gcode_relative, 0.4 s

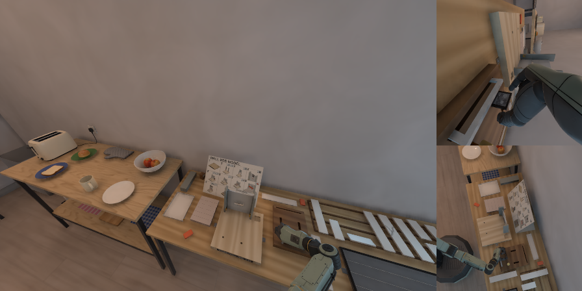R 688 -63 71, 72 18 -67, -24 97 -1, 43, tips 20 13 149, 20 99 150, 8 53 90, -14 48 80. Base. Head 31 33. Camera 107 46 957, 72 43 -55, 51 -86 0

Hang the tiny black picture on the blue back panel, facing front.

G91 G1 X0.0 Y0.0 Z0.0 A0.0 B0.0 C0.0 S32.7
M100 (thumb) 0.0 8.0 0.0
M100 (index) 0.0 -9.4 0.0
